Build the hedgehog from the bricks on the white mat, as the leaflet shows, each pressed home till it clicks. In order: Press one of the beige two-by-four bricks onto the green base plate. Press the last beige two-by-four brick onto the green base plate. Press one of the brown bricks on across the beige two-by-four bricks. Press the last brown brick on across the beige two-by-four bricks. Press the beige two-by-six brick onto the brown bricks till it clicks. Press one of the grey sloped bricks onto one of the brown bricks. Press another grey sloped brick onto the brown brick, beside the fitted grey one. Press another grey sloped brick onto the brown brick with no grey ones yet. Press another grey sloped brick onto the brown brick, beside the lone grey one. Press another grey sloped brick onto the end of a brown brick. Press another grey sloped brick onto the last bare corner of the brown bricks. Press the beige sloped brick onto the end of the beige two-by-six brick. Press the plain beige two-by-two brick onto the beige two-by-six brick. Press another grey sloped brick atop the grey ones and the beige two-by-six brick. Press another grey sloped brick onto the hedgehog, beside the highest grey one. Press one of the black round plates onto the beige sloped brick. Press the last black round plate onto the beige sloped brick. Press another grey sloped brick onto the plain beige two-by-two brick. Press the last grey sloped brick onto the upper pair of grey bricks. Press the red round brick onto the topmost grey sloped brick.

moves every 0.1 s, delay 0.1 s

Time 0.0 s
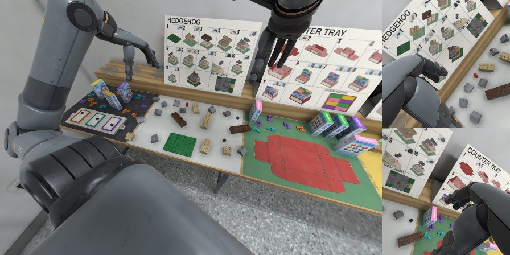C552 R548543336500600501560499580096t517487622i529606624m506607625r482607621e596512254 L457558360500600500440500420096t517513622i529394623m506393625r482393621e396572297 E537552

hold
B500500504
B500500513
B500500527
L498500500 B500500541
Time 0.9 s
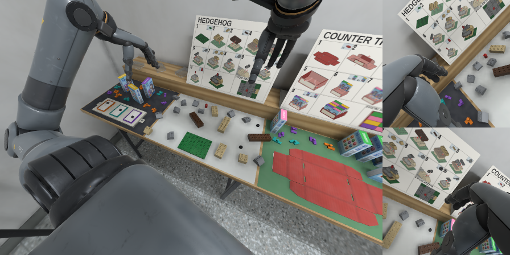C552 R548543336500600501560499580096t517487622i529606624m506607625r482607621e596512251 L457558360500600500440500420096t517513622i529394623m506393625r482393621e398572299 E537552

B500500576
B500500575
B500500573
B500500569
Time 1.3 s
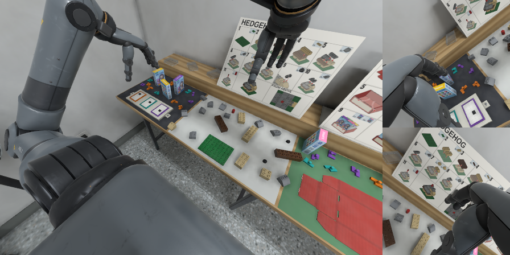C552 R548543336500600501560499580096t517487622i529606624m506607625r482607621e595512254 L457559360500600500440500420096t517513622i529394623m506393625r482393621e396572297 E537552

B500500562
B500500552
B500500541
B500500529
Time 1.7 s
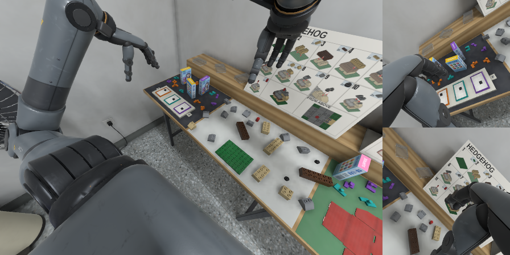C552 R548543336500600501560499580096t517487622i529606624m506607625r482607621e596512252 L457559360500600500440500420096t517513622i529394623m506393625r482393621e397572298 E537552

R502500499 L502500500 B500500516
L503500500
R502500499 L502499500
hold
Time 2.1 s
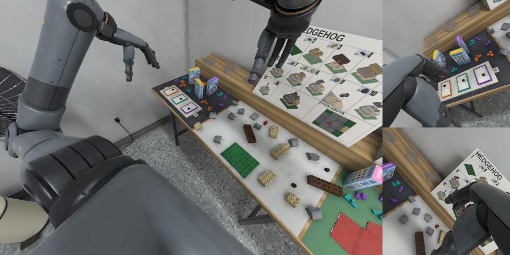C552 R548543336500600501560499580096t517487622i529606624m506607625r482607621e595512254 L457558360500600500440500420096t517513622i529394623m506393625r482393621e396572297 E537552

hold
hold
E499500
E485500
E458499
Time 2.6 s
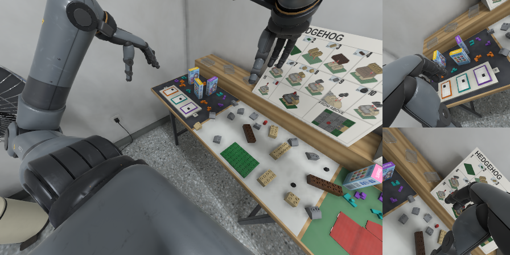C552 R548543336500600501560499580096t517487622i529606624m506607625r482607621e595512254 L457558360500600500440500420096t517513622i529394623m506393625r482393621e395572297 E537552

E424498
E393498
E374498
E370498
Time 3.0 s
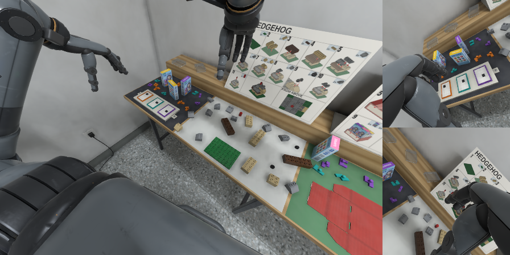C551 R511543346500600501530499595096t517487622i529606624m506607625r482607621e583512284 L417559338500600500469500405096t517513622i529394623m506393625r482393621e380572258 E518551

E381498
E406498
E441499
hold
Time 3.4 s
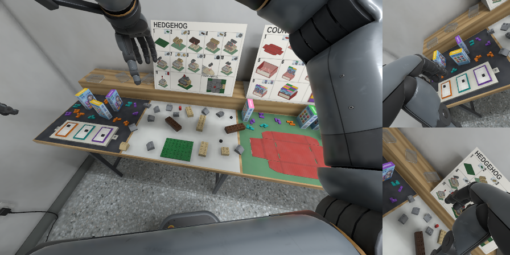C551 R456543336500600501481499598096t517487622i529606624m506607625r482607621e548513316 L376559285500600500518500402096t517513622i529394623m506393625r482393621e382572197 E490551

hold
hold
hold
hold
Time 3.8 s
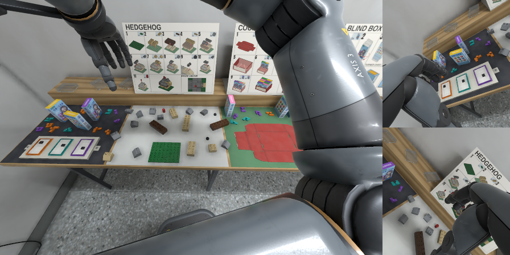C551 R449543333500600501475499597096t517487622i529606624m506607625r482607621e543513319 L373559277500600500524500403096t517513622i529394623m506393625r482393621e384573190 E486551

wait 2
Lr500501500
Lr502518501
Lr504547491
Lr505562462
Lr503546446
Lr501520457
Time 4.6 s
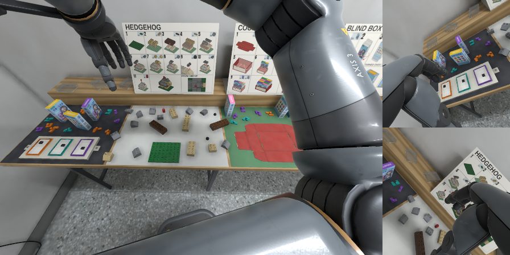C551 R449543333500600501475499597096t517487622i529606624m506607625r482607621e543513319 L373559277500600500524500403096t517513622i529394623m506393625r487451599e384573190 E486551

hold
Lr500500495
R501500500 Lt500498501i500502501m500502500r500500498
R509500500 Lt500493502i499507501m500508500
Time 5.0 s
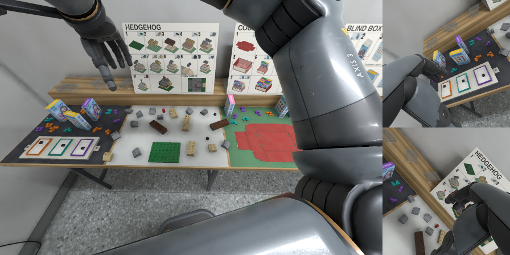C551 R449543333500600501475499597096t517487622i529606624m506607625r482607621e543513319 L373559277500600500524500403096t517513622i529394623m506393625r487460568e384573190 E486551

R520500501 Lt500489502i499511501m500512500
R535500502 Lt500490501i499512500m500512500
R547500502 Lt500488500i499511500m500512500
R555499502 Lt500490500i499512500m500512500
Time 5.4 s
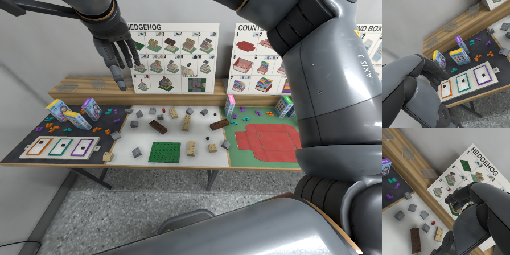C551 R457543334499600501475499597096t517487622i529606623m506607625r482607621e551513320 L373559277500600500524500403081t517503624i528405625m506404625r487460567e384573190 E486551

R558499503 Lt500490500i499512500m500512500
R560500503 Lt500490500i500505500m500505500
R560500503 Lt500496500i500504500m500505500
R560500503 Lt500497500
